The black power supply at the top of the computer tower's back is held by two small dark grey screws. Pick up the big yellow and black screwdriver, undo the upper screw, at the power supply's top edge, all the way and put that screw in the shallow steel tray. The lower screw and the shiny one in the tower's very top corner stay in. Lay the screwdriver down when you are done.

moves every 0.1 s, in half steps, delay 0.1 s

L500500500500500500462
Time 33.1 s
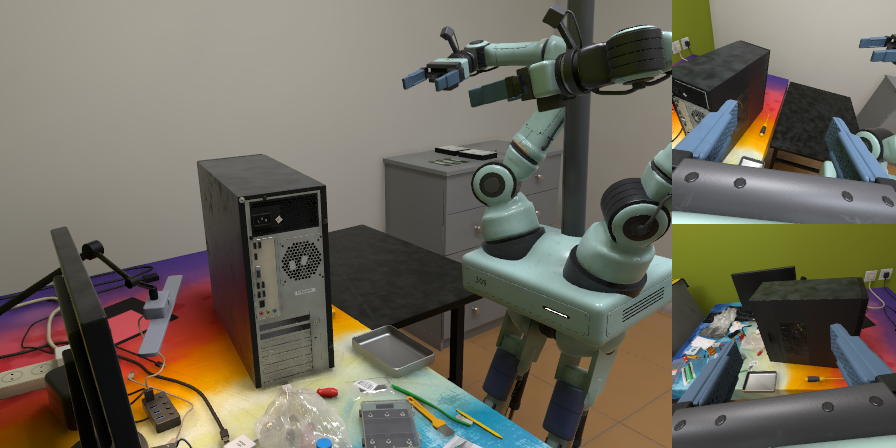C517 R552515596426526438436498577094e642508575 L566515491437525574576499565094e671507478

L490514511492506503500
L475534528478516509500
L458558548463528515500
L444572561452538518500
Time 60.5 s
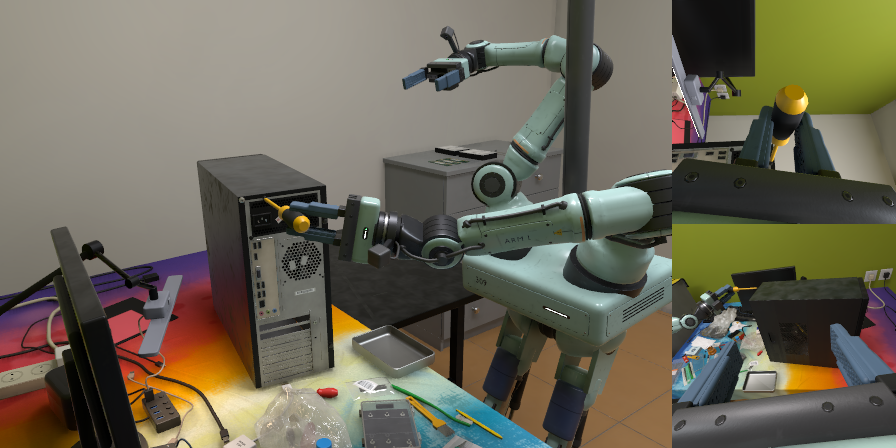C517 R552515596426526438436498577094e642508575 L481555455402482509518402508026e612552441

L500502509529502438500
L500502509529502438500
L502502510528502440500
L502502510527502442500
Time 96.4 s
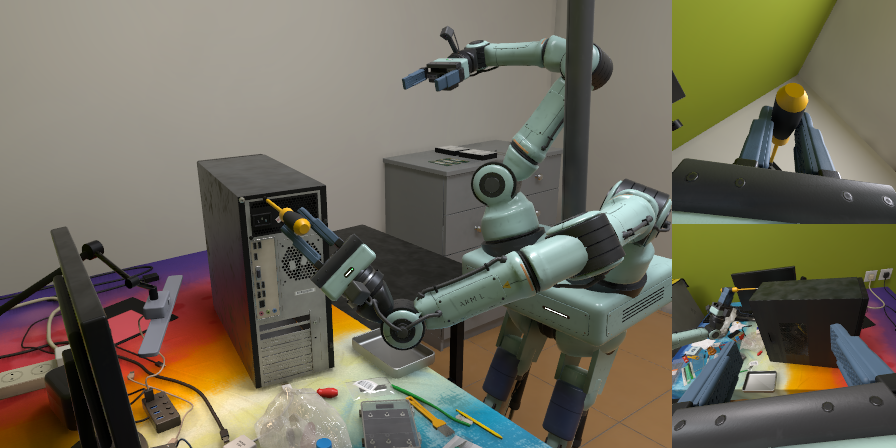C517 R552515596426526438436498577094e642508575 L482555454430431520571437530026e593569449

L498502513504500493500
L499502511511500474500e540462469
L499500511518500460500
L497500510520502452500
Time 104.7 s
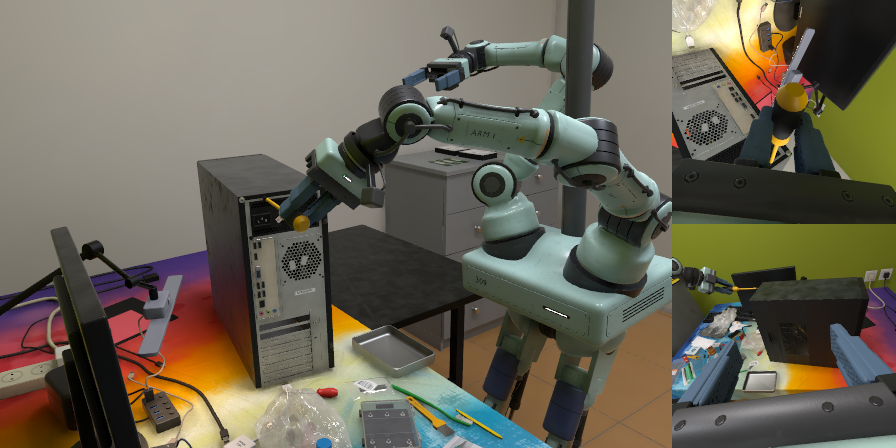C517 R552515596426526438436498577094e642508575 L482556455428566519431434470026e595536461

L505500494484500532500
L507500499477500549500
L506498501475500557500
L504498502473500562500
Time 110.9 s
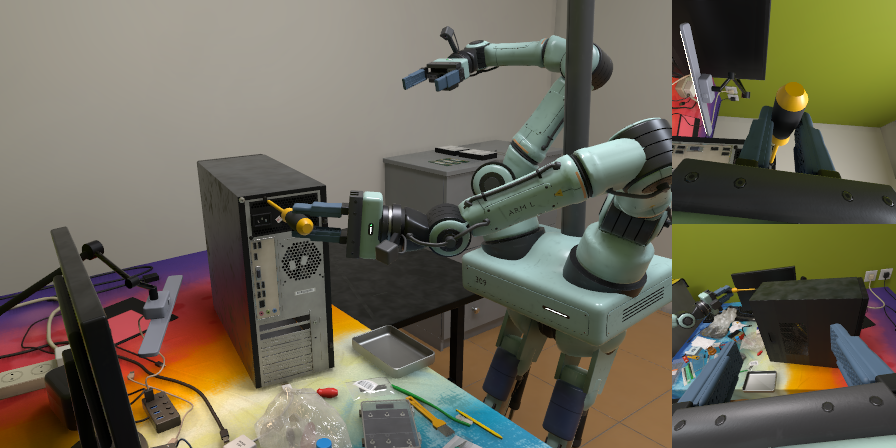C517 R552515596426526438436498577094e642508575 L483556455401491506509401504026e611538448

L500498500468500571500
L500498500470500568500
L500500500472500564500
L499498502474502561500
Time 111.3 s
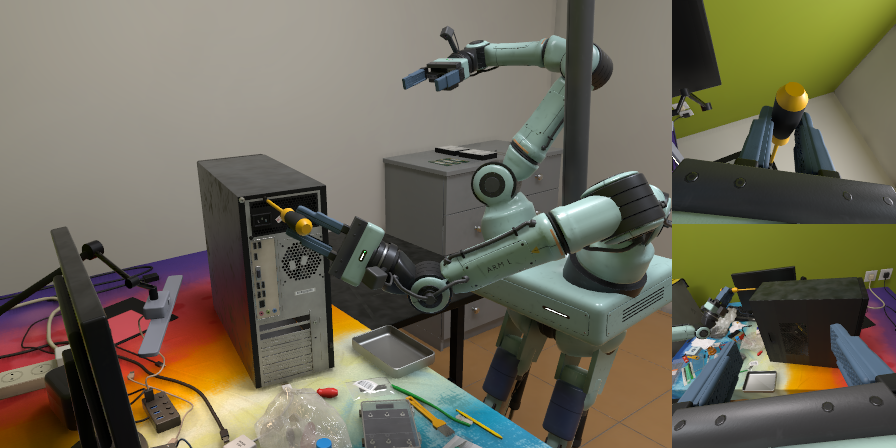C517 R552515596426526438436498577094e642508575 L482556454414450512552418523026e602556445

L498498504476502553500
L497500510484502537500
L497502514
L498502513504500493500
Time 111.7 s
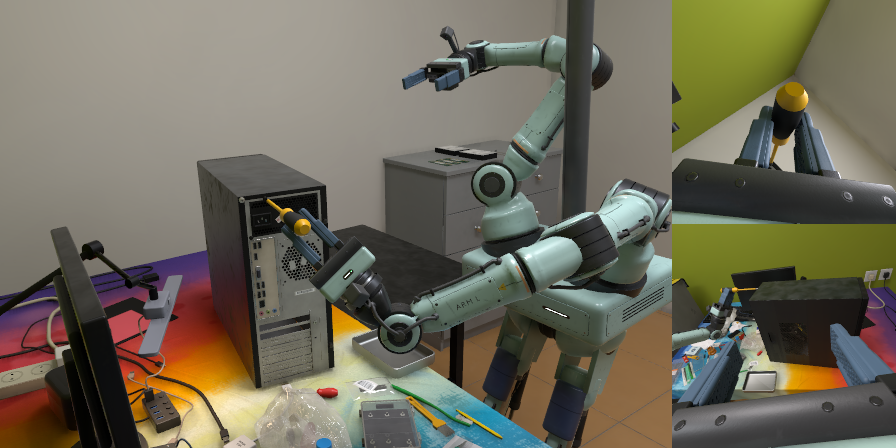C517 R551515596426526438436498577094e642508575 L482556455434428521575441532026e590571451

L499502511511500474500e540462471
L497500510516500459500
L497500510520502452500
L497498510522502448500
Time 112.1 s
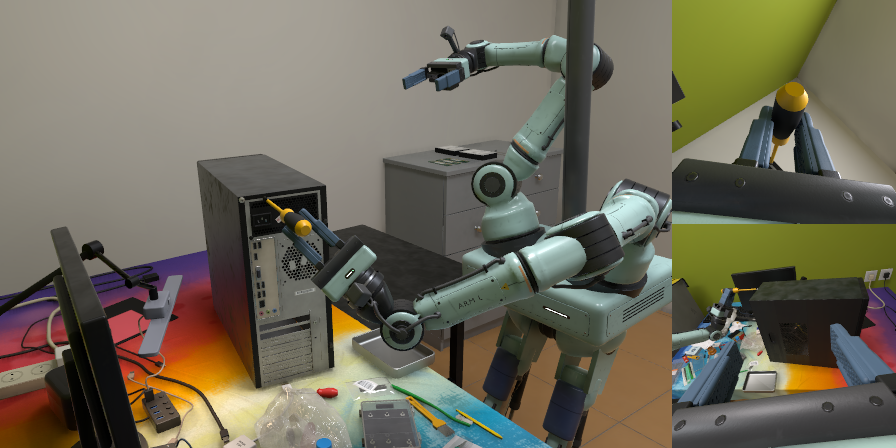C517 R552515596426526438436498577094e642508575 L482556455431430518571437531026e594568449

L497498510523504446500
L497498510524504445500
L497498510526504444500
L499498511528504440500
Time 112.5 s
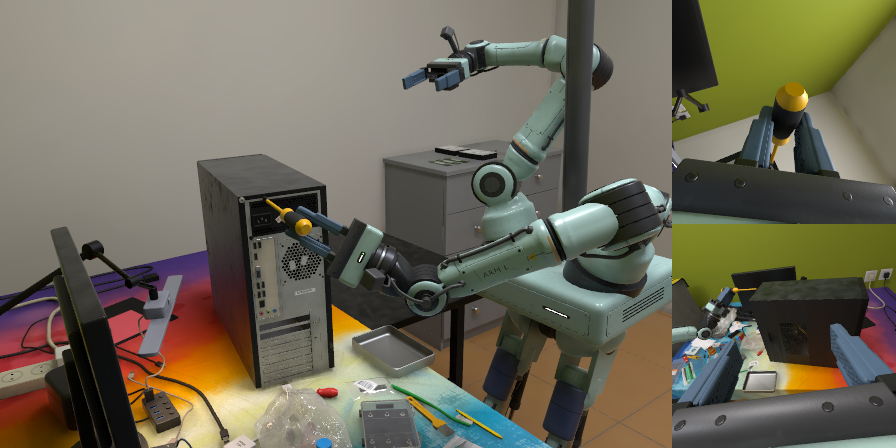C517 R552515596426526438436498577094e642508575 L482556455414451511550416522026e603554445

L499498511528502440500
L500498509528502440500
L500498509528502440500
L500498509529504438500
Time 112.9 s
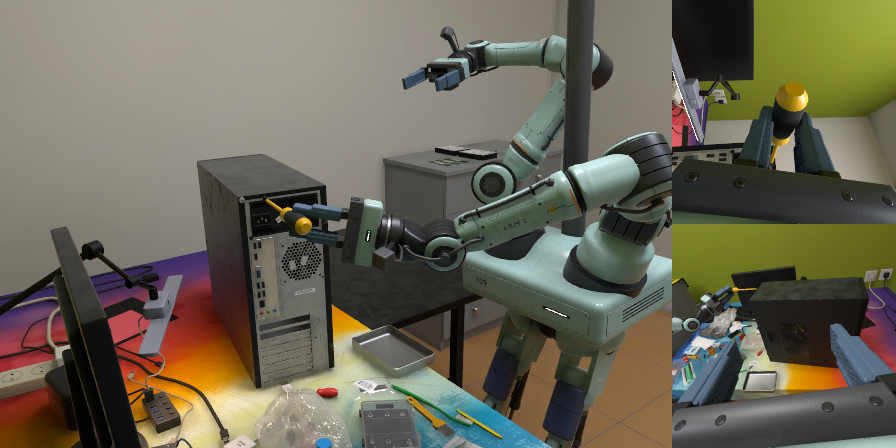C517 R552515596426526438436498577094e642508575 L482556455402480506520402509026e610538448

L500498509529502438500
L500498509528502440500
L502500510528502440500
L501500512529502443500
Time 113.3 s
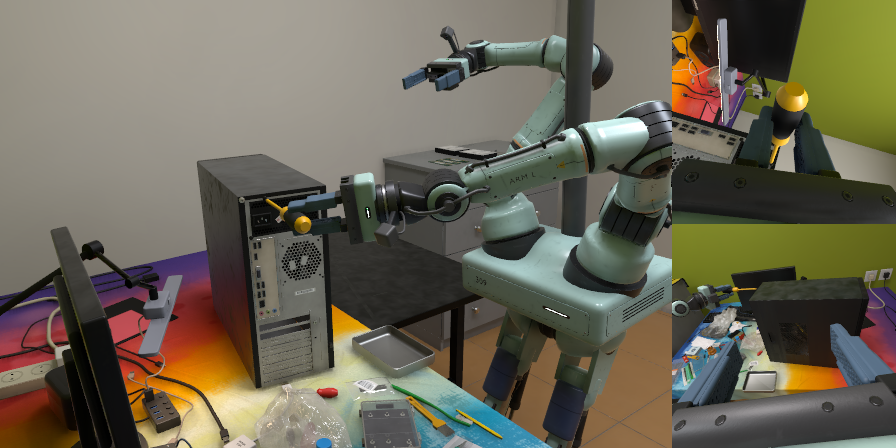C517 R552515596426526438436498577094e642508575 L482556455402518506482402493026e613529452

L501500512528502445500
L501498512526500448500
L501498512525500450500
L499498511524500452500
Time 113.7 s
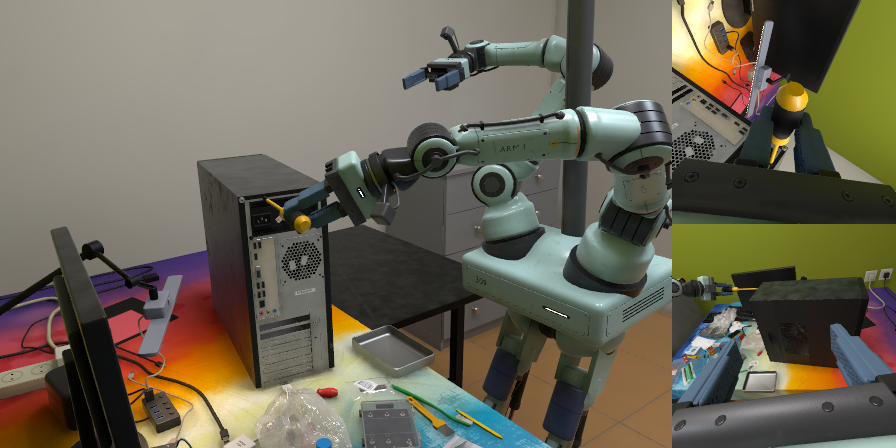C517 R552515596426526438436498577094e642508575 L482556455412546511452414480026e608530455

L497498510523502455500
L497500510518502469500
L499500511
hold
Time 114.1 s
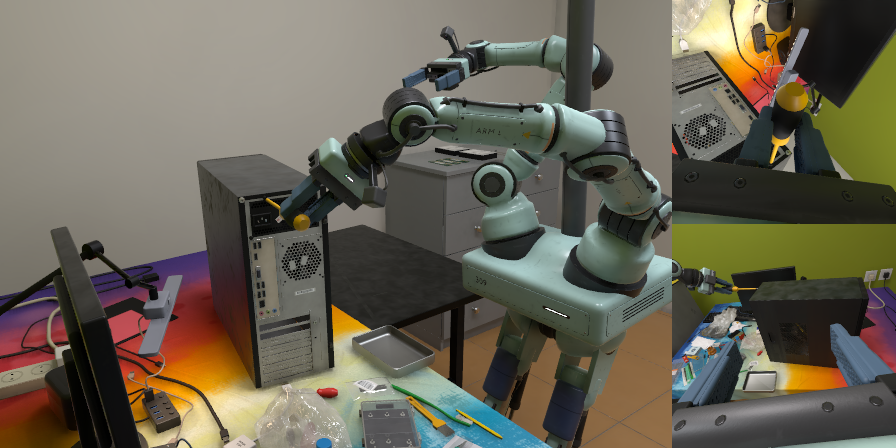C517 R552515596426526438436498577094e642508575 L482555455425564516434430472026e596534461

hold
hold
hold
L501500503
L503502495501500503500
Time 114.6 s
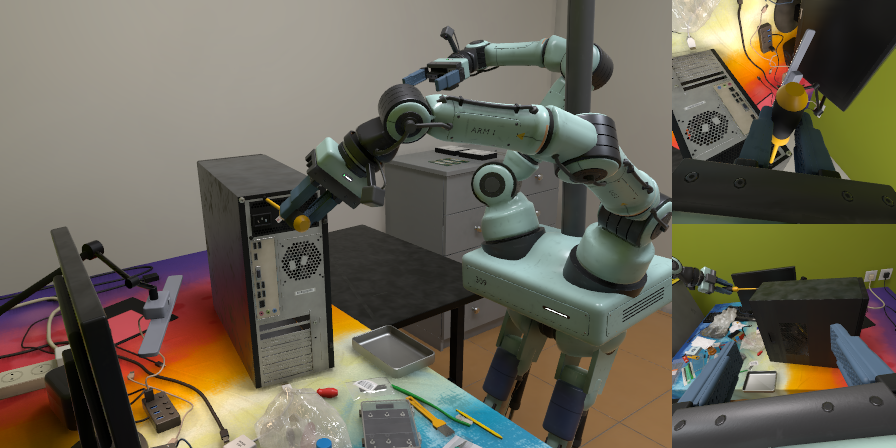C517 R552515596426526438436498577094e642508575 L482556455428567518431434470026e595534462

L505502494495500515500
L507500495486498531500
L509500500477498549500
L510498503472498560500
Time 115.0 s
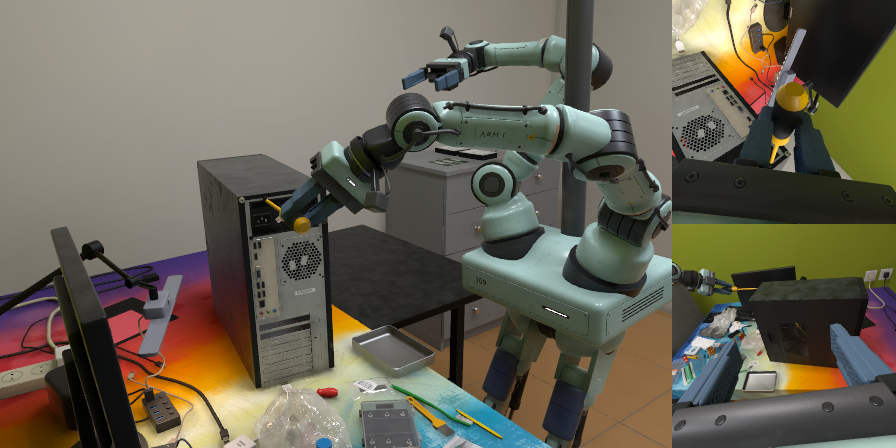C517 R551515596426526438436498577094e642508575 L482556454421560515438426473026e599533459

L504498505468498567500
L501496503466498572500
L499498502466500572500
L498498499467502573500e503528477
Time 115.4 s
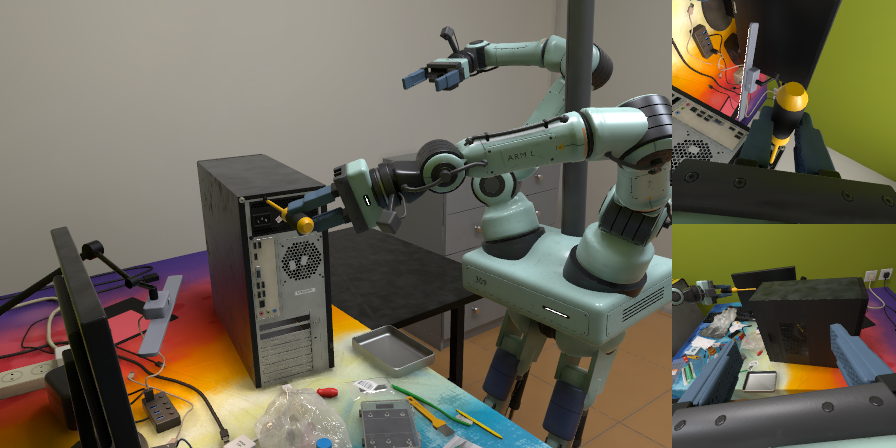C517 R552515596426526438436498577094e642508575 L483556455404528506471405487026e612528454

L496496498469504570500
L494498499471504566500
L493496505477502549500
L496496512487502529500
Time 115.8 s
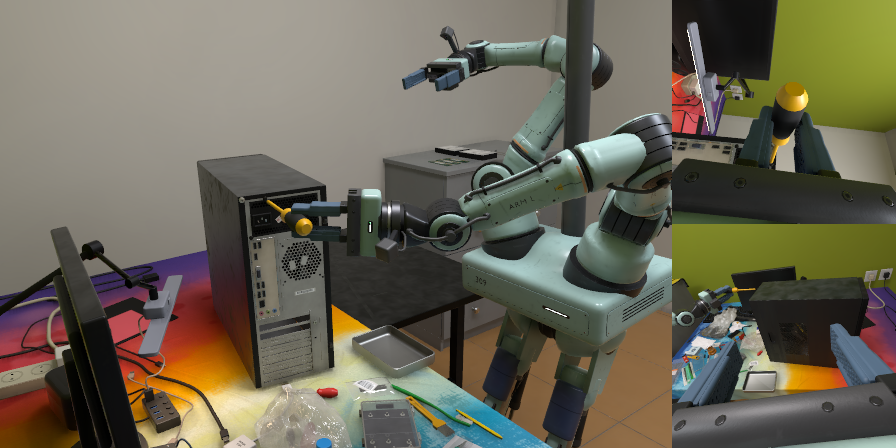C517 R552515596426526438436498577094e642508575 L482556454400495506505400502026e612534450

L498496513499500502500
L502498510509500482500
L500498509515502465500
L500498509520502456500
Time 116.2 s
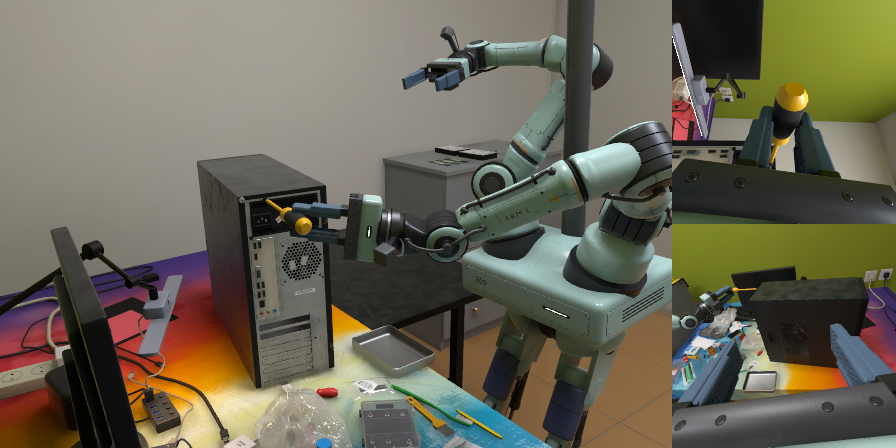C517 R552515596426526438436498577094e642508575 L482556455401489506512401505026e610537449

L498498508523502451500
L498498508524502449500
L498498508526502448500
L498498508526502448500
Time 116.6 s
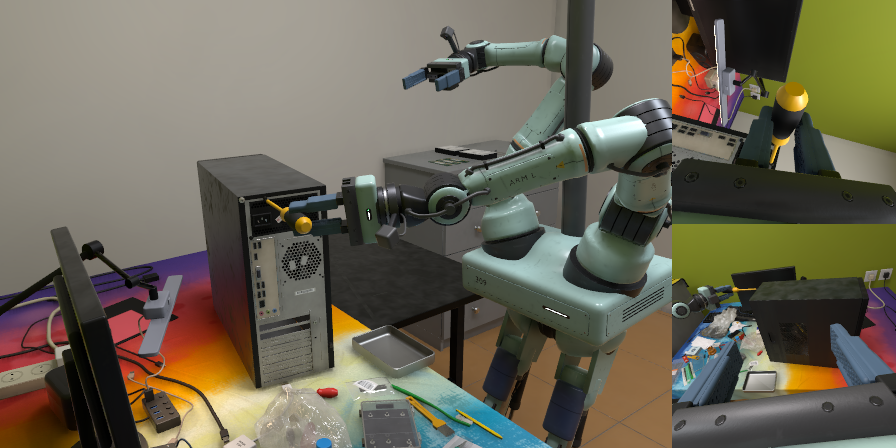C517 R552515596426526438436498577094e642508575 L482556455401511506488401496026e613529452

L500498509527502447500
L500498509527502447500
L500496509526500448500
L500496509525500450500
